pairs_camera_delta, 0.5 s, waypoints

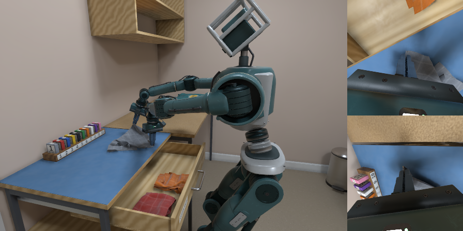R -258 44 1423, -35 86 36, 93 36 4, 2. L -123 161 1237, -3 97 24, -83 11 -55, 2. Base. Camera 1303, -2 -96 -27

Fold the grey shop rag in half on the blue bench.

R: position x=+7 y=-30 z=-19 rotation rx=-0.3 ry=+0.0 rz=-3.4 grip=-2 | L: position x=-8 y=-46 z=-33 rotation rx=+2.0 ry=+3.8 rz=+0.0 grip=-2 | base forward=+0 left=+0 turn_left=+0.0
